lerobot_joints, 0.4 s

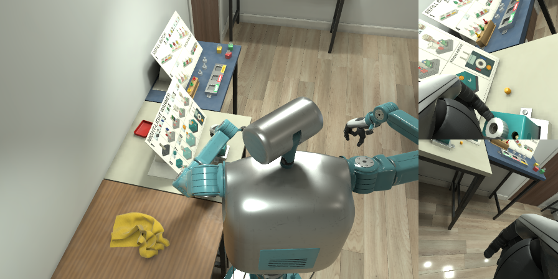R joints 76 84 -83 111 92 -56 -8, 390 -376 191, -21 -6 -98, 81 56 -21, 25, tips 15 19 124, 15 75 126, 6 43 74. L joints 31 21 -39 100 -1 -95 68, 505 205 87, 0 -1 -100, -84 -54 0, 15, tips 16 -26 125, 15 -68 125, 6 -44 74. Torso joints 415. Base. Camera -577 188 1419, 64 3 -77, -1 -100 -6
{"right_j1.pos": 75.6, "right_j2.pos": 83.9, "right_j3.pos": -83.3, "right_j4.pos": 111.1, "right_j5.pos": 91.8, "right_j6.pos": -56.1, "right_j7.pos": -8.0, "right_grip.pos": 26, "right_thumb_x.pos": 14.6, "right_thumb_y.pos": 19.3, "right_thumb_z.pos": 124.1, "right_index_x.pos": 15.1, "right_index_y.pos": 74.7, "right_index_z.pos": 125.5, "right_middle_x.pos": 5.9, "right_middle_y.pos": 43.1, "right_middle_z.pos": 74.2, "left_j1.pos": 31.0, "left_j2.pos": 21.0, "left_j3.pos": -38.7, "left_j4.pos": 99.7, "left_j5.pos": -1.0, "left_j6.pos": -94.9, "left_j7.pos": 67.6, "left_grip.pos": 16, "left_thumb_x.pos": 15.6, "left_thumb_y.pos": -25.7, "left_thumb_z.pos": 124.5, "left_index_x.pos": 15.4, "left_index_y.pos": -68.5, "left_index_z.pos": 125.3, "left_middle_x.pos": 5.8, "left_middle_y.pos": -43.7, "left_middle_z.pos": 74.3, "t1.pos": 415.3, "forward.pos": 0.0, "left.pos": 0.0, "turn_left.pos": 0.0}

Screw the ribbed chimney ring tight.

{"right_j1.pos": 75.6, "right_j2.pos": 83.9, "right_j3.pos": -83.3, "right_j4.pos": 111.1, "right_j5.pos": 91.8, "right_j6.pos": -56.1, "right_j7.pos": -8.1, "right_grip.pos": 25, "right_thumb_x.pos": 14.6, "right_thumb_y.pos": 19.4, "right_thumb_z.pos": 124.1, "right_index_x.pos": 15.0, "right_index_y.pos": 74.3, "right_index_z.pos": 125.5, "right_middle_x.pos": 5.7, "right_middle_y.pos": 43.4, "right_middle_z.pos": 73.8, "left_j1.pos": 30.7, "left_j2.pos": 26.8, "left_j3.pos": -39.9, "left_j4.pos": 102.3, "left_j5.pos": 6.8, "left_j6.pos": -86.2, "left_j7.pos": 58.5, "left_grip.pos": 0, "left_thumb_x.pos": 16.7, "left_thumb_y.pos": -43.6, "left_thumb_z.pos": 119.8, "left_index_x.pos": 17.3, "left_index_y.pos": -51.8, "left_index_z.pos": 120.6, "left_middle_x.pos": 5.8, "left_middle_y.pos": -43.7, "left_middle_z.pos": 71.3, "t1.pos": 415.0, "forward.pos": 0.1, "left.pos": 0.0, "turn_left.pos": 0.0}
